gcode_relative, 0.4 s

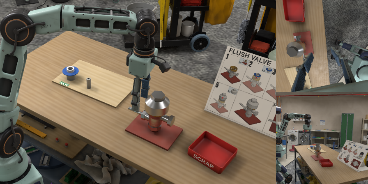R 450 -181 282, -1 0 -100, -89 -45 1, 68. Base. Camera -177 -844 1038, 53 57 -62, 76 -65 5

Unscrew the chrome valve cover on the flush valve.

G91 G1 X79.9 Y28.7 Z-11.2 A-0.2 B0.0 C-21.8 S67.7
